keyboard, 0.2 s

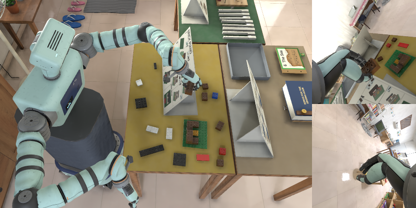R -103 1051 185, -16 98 -14, 65 0 -76, 13, tips 13 27 105, 17 52 105, 3 52 105. L 154 913 638, 1 100 10, -97 -1 26, 27, tips 12 -19 104, 18 -59 105, 4 -60 105. Base. Camera 2014, 0 86 52, 100 0 0

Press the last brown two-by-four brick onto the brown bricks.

R> a1 s1 L> d14 f27 s24 q5 x15 thumb 1 -1 0
